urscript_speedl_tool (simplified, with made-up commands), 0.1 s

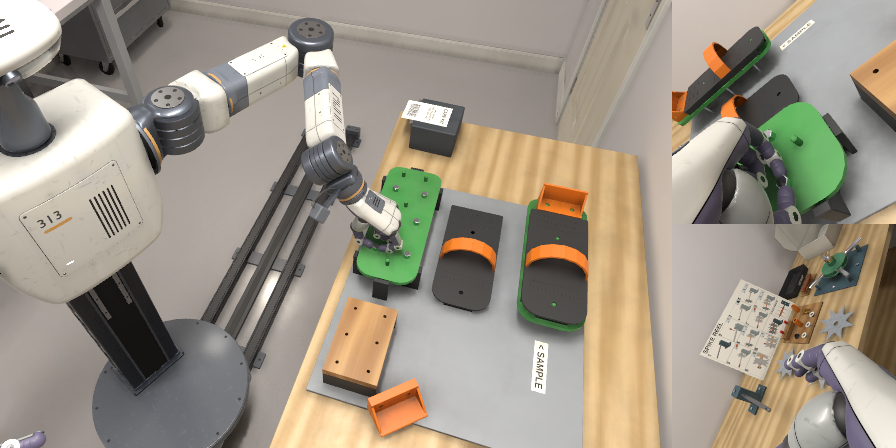R -305 552 114, 97 20 14, 7 29 -95, 96, tips 15 -12 123, 21 106 124, 4 106 125, -13 107 122, -28 104 102. L 75 814 627, 0 100 0, -95 0 31, 2, tips 17 -34 106, 18 -57 108, 7 -44 64, -10 -43 57, -22 -41 52. Base. Camera 880, -1 76 65, 100 1 0

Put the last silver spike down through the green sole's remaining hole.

right: speedl(in_tool([0.000, 0.000, 0.000, 0.00, 0.00, 0.00]), a=5)
right: rq_move(0)
right: set_thumb([0.000, 0.000, 0.000])
right: set_index([0.000, 0.000, 0.000])
right: set_middle([0.000, 0.000, 0.000])
right: set_ring([0.000, 0.000, 0.000])
right: set_little([0.000, 0.000, 0.000])
left: speedl(in_tool([0.000, 0.001, -0.035, 0.00, 0.00, 0.00]), a=5)
left: rq_move(229)
left: set_thumb([0.000, 0.029, 0.002])
left: set_index([-0.005, -0.038, 0.001])
left: set_middle([0.000, 0.005, 0.010])
left: set_ring([0.000, 0.001, 0.010])
left: set_little([-0.002, 0.000, 0.010])
set_base([0.000, 0.000, 0.00])
